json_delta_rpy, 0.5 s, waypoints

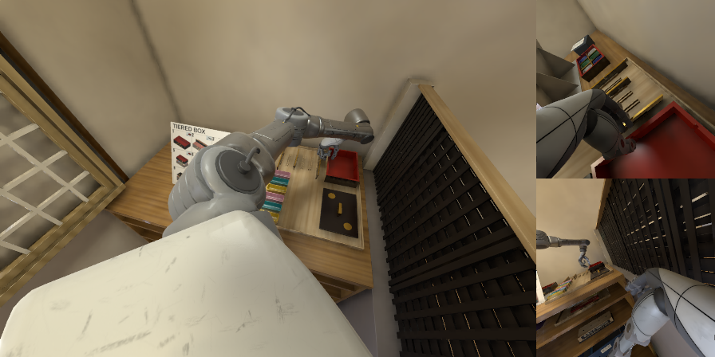R 138 -165 56, 0 85 -52, 99 8 14, 104, tips 9 -10 133, 25 112 135, 6 113 135, -11 113 131. L 665 559 82, 17 -17 -97, 68 -69 24, 20, tips 16 -33 135, 26 -69 136, 7 -69 135, -11 -43 71. Base. Head 64 48. Camera 86 72 694, 29 60 -75, 90 -43 0

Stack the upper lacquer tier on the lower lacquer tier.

{"right": {"position": {"x": -0.4, "y": 0.4, "z": 0.0}, "rotation": {"roll": 0.1, "pitch": 0.0, "yaw": 0.0}, "thumb": {"thumb_x": 0.0, "thumb_y": 0.1, "thumb_z": 0.0}, "index": {"index_x": 0.1, "index_y": -0.1, "index_z": 0.0}, "middle": {"middle_x": 0.1, "middle_y": 0.0, "middle_z": 0.0}, "ring": {"ring_x": 0.0, "ring_y": -0.1, "ring_z": 0.0}}, "left": {"position": {"x": -0.1, "y": -1.0, "z": -30.0}, "rotation": {"roll": 0.1, "pitch": -0.1, "yaw": 0.3}, "thumb": {"thumb_x": 0.4, "thumb_y": -0.3, "thumb_z": 0.0}, "middle": {"middle_x": -0.6, "middle_y": 0.3, "middle_z": 0.5}, "ring": {"ring_x": 0.0, "ring_y": 0.0, "ring_z": -0.1}}, "base": {"forward": 0.1, "left": -0.1, "turn_left": 0.0}, "head": {"pan": -0.4, "tilt": -0.1}}
